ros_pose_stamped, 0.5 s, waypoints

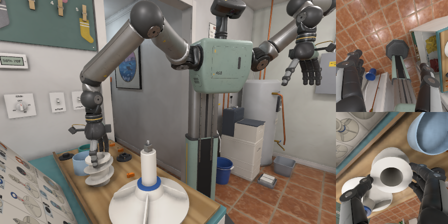R 213 -644 124, 0 1 -100, -99 11 0, 82, tips 0 -51 145, 23 45 147, 0 49 146, -23 42 146. L 382 152 412, 0 0 -100, 0 -100 0, 126, tips 0 76 145, 23 -74 147, 0 -74 147, -23 -74 147. Base. Camera 856 -541 425, -94 28 -20, 28 96 -1
right_pose: {position: {x: 0.2126, y: -0.6443, z: 0.1238}, orientation: {x: -0.668, y: 0.744, z: 0.003, w: 0.001}}
right_gripper: {position: 0.0823}
right_thumb: {thumb_x: 0.0000, thumb_y: -0.0509, thumb_z: 0.1447}
right_index: {index_x: 0.0230, index_y: 0.0447, index_z: 0.1465}
right_middle: {middle_x: 0.0000, middle_y: 0.0491, middle_z: 0.1465}
right_ring: {ring_x: -0.0230, ring_y: 0.0418, ring_z: 0.1463}
left_pose: {position: {x: 0.3816, y: 0.1517, z: 0.4121}, orientation: {x: -1.000, y: -0.001, z: 0.001, w: 0.000}}
left_gripper: {position: 0.1261}
left_thumb: {thumb_x: 0.0000, thumb_y: 0.0757, thumb_z: 0.1449}
left_index: {index_x: 0.0230, index_y: -0.0740, index_z: 0.1466}
left_middle: {middle_x: 0.0000, middle_y: -0.0740, middle_z: 0.1465}
left_ring: {ring_x: -0.0230, ring_y: -0.0741, ring_z: 0.1465}
base: {forward: 0.0000, left: 0.0000, turn_left: 0.000}

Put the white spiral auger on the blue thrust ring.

right_pose: {position: {x: 0.2216, y: -0.6295, z: 0.1729}, orientation: {x: -0.743, y: 0.669, z: 0.003, w: 0.000}}
right_gripper: {position: 0.0673}
right_thumb: {thumb_x: 0.0000, thumb_y: -0.0204, thumb_z: 0.1407}
right_index: {index_x: 0.0230, index_y: 0.0258, index_z: 0.1445}
right_middle: {middle_x: 0.0000, middle_y: 0.0322, middle_z: 0.1455}
right_ring: {ring_x: -0.0230, ring_y: 0.0253, ring_z: 0.1441}
left_pose: {position: {x: 0.3817, y: 0.1522, z: 0.4121}, orientation: {x: -1.000, y: -0.001, z: 0.001, w: 0.000}}
